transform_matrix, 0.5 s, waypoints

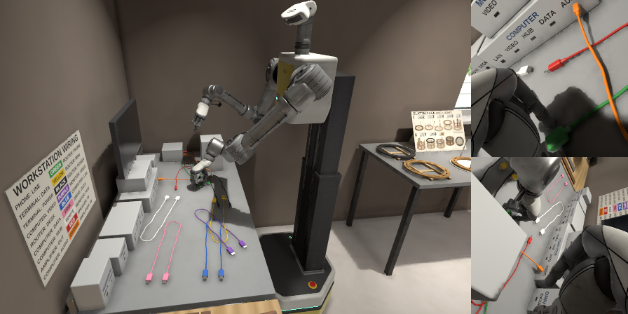R 526 -366 257, 46 -13 -88, 14 99 -7, 14, tips 15 30 134, 16 72 135, 7 47 80, -11 43 71. L 521 -99 17, -5 14 -99, -92 -38 -1, 18, tips 15 -26 134, 17 -75 135, 7 -47 80, -11 -43 71. Base. Camera 507 1182 776, -13 -90 -42, -99 14 1
right matrix: -0.874 0.141 0.465 0.526 0.092 0.988 -0.127 -0.366 -0.477 -0.068 -0.876 0.257; gripper: 0.014; thumb: 0.015 0.030 0.134; index: 0.016 0.072 0.135; middle: 0.007 0.047 0.080; ring: -0.011 0.043 0.071
left matrix: 0.378 -0.925 -0.048 0.521 -0.915 -0.381 0.135 -0.099 -0.143 -0.007 -0.990 0.017; gripper: 0.018; thumb: 0.015 -0.026 0.134; index: 0.017 -0.075 0.135; middle: 0.007 -0.047 0.080; ring: -0.011 -0.043 0.071
base: 0.000 0.000 0.000

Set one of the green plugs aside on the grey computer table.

right matrix: -0.874 0.141 0.465 0.525 0.092 0.988 -0.128 -0.366 -0.477 -0.069 -0.876 0.257; gripper: 0.013; index: 0.016 0.071 0.135
left matrix: 0.374 -0.926 -0.050 0.521 -0.917 -0.377 0.130 -0.099 -0.139 -0.003 -0.990 0.017; gripper: 0.011; thumb: 0.016 -0.032 0.134; index: 0.016 -0.068 0.135; middle: 0.006 -0.047 0.080
base: 0.000 0.000 0.001
